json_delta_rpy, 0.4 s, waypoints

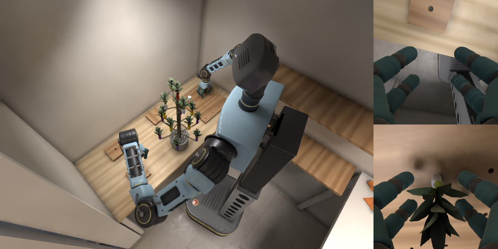R 423 -490 50, 0 0 -100, -37 -93 0, 46, tips 18 -31 131, 19 31 131, -19 32 131, -19 -31 131. L 431 244 244, 0 0 -100, 0 -100 0, 39, tips 19 28 131, 19 -28 131, -19 -28 131, -19 28 131. Base. Camera 16 495 1201, 27 -49 -83, -87 -50 1

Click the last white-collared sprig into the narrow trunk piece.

{"right": {"position": {"x": -11.1, "y": 4.8, "z": -18.1}, "rotation": {"roll": -0.1, "pitch": -0.1, "yaw": 0.0}, "grip": 0.33, "thumb": {"thumb_x": 0.0, "thumb_y": 5.0, "thumb_z": 0.0}, "index": {"index_x": 0.0, "index_y": -4.0, "index_z": 0.0}, "middle": {"middle_x": 0.0, "middle_y": -4.0, "middle_z": 0.0}, "ring": {"ring_x": 0.0, "ring_y": 5.0, "ring_z": 0.0}}, "left": {"position": {"x": -0.1, "y": 0.1, "z": -0.1}, "rotation": {"roll": 0.0, "pitch": 0.1, "yaw": 0.0}, "thumb": {"thumb_x": 0.0, "thumb_y": 0.4, "thumb_z": 0.1}, "index": {"index_x": 0.0, "index_y": -0.2, "index_z": 0.7}, "middle": {"middle_x": 0.0, "middle_y": -0.2, "middle_z": 0.7}, "ring": {"ring_x": 0.0, "ring_y": -0.1, "ring_z": 0.2}}, "base": {"forward": 0.2, "left": -0.2, "turn_left": 0.0}}
